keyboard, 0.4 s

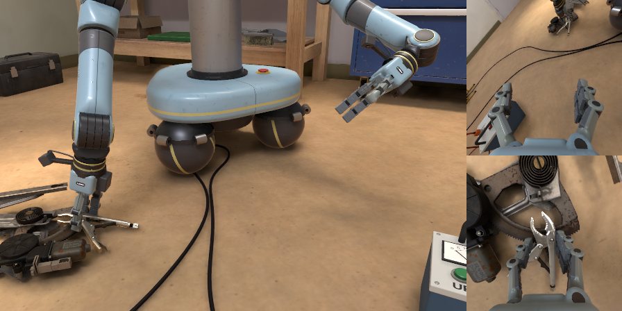R -355 471 715, -30 95 7, 9 -4 99, 44. L 257 238 775, -76 48 -45, -16 52 84, 104. Camera 502, -1 41 91, 100 2 0

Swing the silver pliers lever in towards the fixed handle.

R> x43
